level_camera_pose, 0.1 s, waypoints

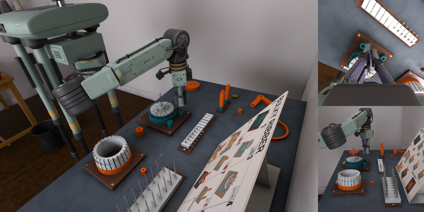R 43 414 635, 2 100 -1, -6 0 -100, 1. Base. Camera 516, -6 55 83, 99 11 0
R511603409502600499494500400001 B500500500

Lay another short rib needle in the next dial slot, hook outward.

R503604417503600501520500402000 B501500500
